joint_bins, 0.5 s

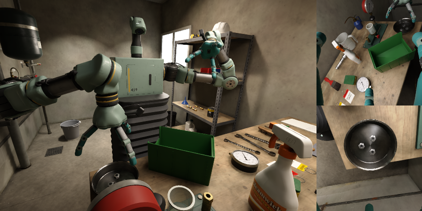R joints 78 46 -65 116 -140 133 -120, 448 -216 1044, 2 5 -100, 75 -66 -2, 142, tips 0 -102 133, 87 50 134, -87 50 134. L joints 71 58 -4 139 -110 110 -91, 363 204 1314, 59 -65 -48, -73 -68 3, 142, tips 0 82 147, 71 -41 147, -71 -41 147. Torso joints 417. Camera 857 -271 1317, -85 43 -30, 44 90 3

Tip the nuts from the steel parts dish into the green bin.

113 126 118 123 121 110 136 255 128 128 128 128 128 128 128 128 128 128 128 128 128 128 128 128 255 128 128 128 128 128 128 128 128 128 128
